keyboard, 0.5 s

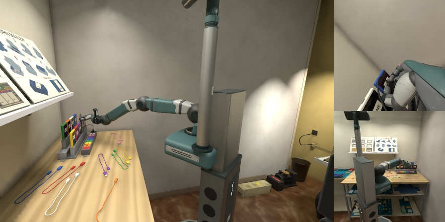R -657 327 1205, -97 12 -22, -22 2 98, 8, tips 17 31 107, 18 63 108, 7 43 74. Base. Camera 501, 1 20 98, 100 -3 0

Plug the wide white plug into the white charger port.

> d63 r19 w14 e3 z5 thumb 0 -2 0 index 0 1 0
